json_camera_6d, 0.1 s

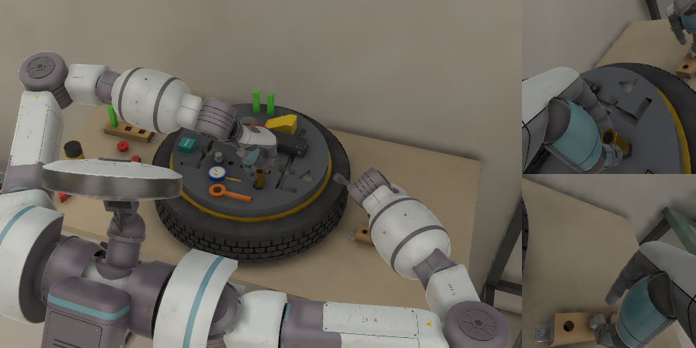R 330 129 1693, 0 71 70, 75 -46 47, 18, tips 21 31 153, 23 85 155, 9 54 92. L -5 -8 1648, 0 72 70, -75 46 -47, 8, tips 21 -39 153, 23 -79 155, 9 -55 80. Base. Camera 1359, 0 -72 -70
{"right": {"position": [0.330, 0.129, 1.693], "rotation": [-0.661, -0.524, 0.537, 0.751, -0.464, 0.470], "gripper": 0.018, "thumb": [0.021, 0.031, 0.153], "index": [0.023, 0.085, 0.155], "middle": [0.009, 0.054, 0.092]}, "left": {"position": [-0.005, -0.008, 1.648], "rotation": [0.657, 0.525, -0.541, -0.754, 0.458, -0.471], "gripper": 0.008, "thumb": [0.021, -0.039, 0.153], "index": [0.023, -0.079, 0.155], "middle": [0.009, -0.055, 0.080]}, "base": [0.000, 0.000, 0.000]}

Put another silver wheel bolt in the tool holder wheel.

{"right": {"position": [0.329, 0.133, 1.695], "rotation": [-0.661, -0.522, 0.539, 0.751, -0.460, 0.474], "gripper": 0.018, "thumb": [0.022, 0.031, 0.153], "index": [0.023, 0.085, 0.155], "middle": [0.009, 0.054, 0.092]}, "left": {"position": [-0.006, -0.007, 1.649], "rotation": [0.660, 0.523, -0.539, -0.751, 0.460, -0.473], "gripper": 0.000, "thumb": [0.023, -0.053, 0.149], "index": [0.025, -0.064, 0.151], "middle": [0.009, -0.055, 0.079]}, "base": [0.000, 0.000, 0.000]}
